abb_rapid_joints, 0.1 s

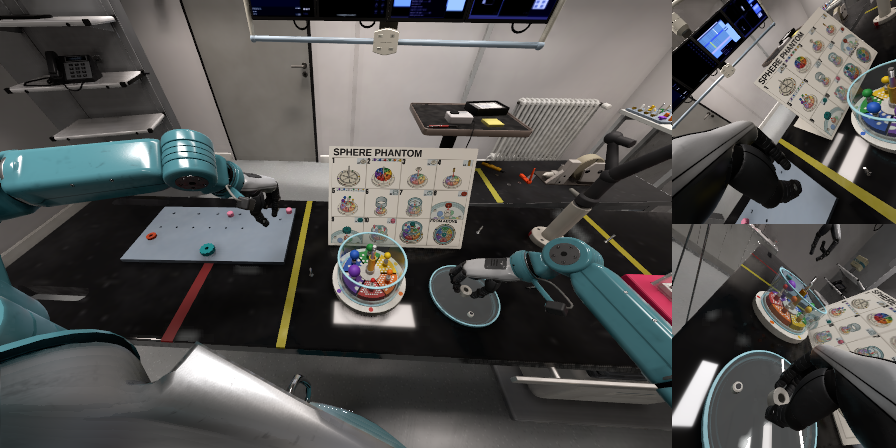R joints 49 32 -49 74 83 -71 -59, 498 -167 29, 0 0 -100, 14 99 0, 23, tips 15 28 125, 21 66 126, 4 67 125. L joints 90 84 -90 135 58 -66 57, 396 325 200, 0 0 -100, -100 1 0, 9, tips 16 -30 124, 15 -64 126, 7 -43 74. Torso joints 453. Base. Head 23 45. Camera 103 32 562, 65 27 -71, 39 -92 0
T_ROB_R: MoveAbsJ [48.8,31.9,-48.6,73.6,82.8,-71.2,-58.9], vmax, fine, tool0;
T_ROB_R: g_MoveTo 23.3;
T_ROB_R: Set_thumb [15.2,27.8,125.3];
T_ROB_R: Set_index [21.0,65.6,126.1];
T_ROB_R: Set_middle [4.1,66.6,125.1];
T_ROB_L: MoveAbsJ [90.0,84.4,-89.6,134.9,58.2,-66.2,57.1], vmax, fine, tool0;
T_ROB_L: g_MoveTo 8.7;
T_ROB_L: Set_thumb [15.6,-29.8,124.1];
T_ROB_L: Set_index [15.4,-63.8,125.6];
T_ROB_L: Set_middle [6.6,-43.2,73.9];
Set_torso [452.6];
Set_base [0.0,0.0,0.0];
Set_head [22.9,45.2];

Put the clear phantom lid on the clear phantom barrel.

T_ROB_R: MoveAbsJ [48.7,31.9,-48.6,73.3,82.7,-71.2,-59.1], vmax, fine, tool0;
T_ROB_R: g_MoveTo 5.9;
T_ROB_R: Set_thumb [16.2,41.8,120.3];
T_ROB_R: Set_index [21.1,53.6,122.1];
T_ROB_R: Set_middle [4.1,59.6,123.1];
T_ROB_L: MoveAbsJ [90.0,84.4,-89.5,134.9,58.2,-66.2,57.1], vmax, fine, tool0;
T_ROB_L: Set_thumb [15.5,-30.0,124.0];
T_ROB_L: Set_index [15.5,-63.4,125.5];
T_ROB_L: Set_middle [6.6,-43.2,74.1];
Set_head [23.0,45.2];
